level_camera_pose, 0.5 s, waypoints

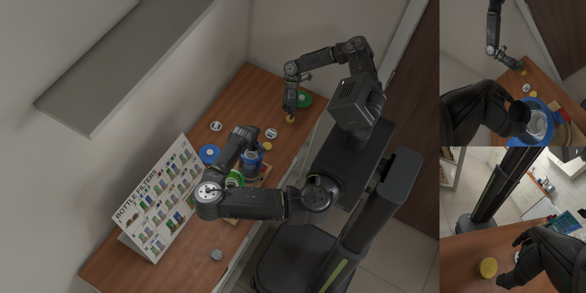R 325 1617 1195, -1 100 -1, -7 -1 -100, 39, tips 12 4 105, 13 75 106, 5 37 62, -8 34 55, -18 33 50. L 134 1460 924, 0 100 0, -41 0 -91, 24, tips 12 -13 104, 13 -62 105, 5 -37 53, -8 -36 47, -19 -35 42. Base. Camera 1704, 0 85 53, 100 0 0
R581904549499600499493499400039t500500500i500500500m500500500r500500500l500500500 L534865481500600500459500409024t500500500i500500500m500500500r500500500l500500500 B500500500

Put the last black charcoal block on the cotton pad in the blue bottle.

R583907551500600500496500400039m500500499l500500499 L533865481500600500459500409009t501487498i501513497
